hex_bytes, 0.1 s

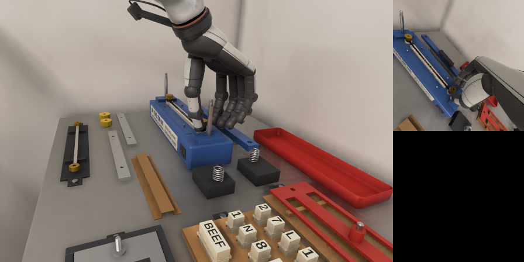R 36 177 507, -1 100 0, 74 1 68, 30, tips 23 38 177, 30 90 178, 6 89 177, -18 91 173, -39 94 155. Base. Camera 266, 2 38 93, 100 -5 0

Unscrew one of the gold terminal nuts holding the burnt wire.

8517DC7F8800800800D047EA8117FF8008008008008008008008008008008008007FF7FE7FD
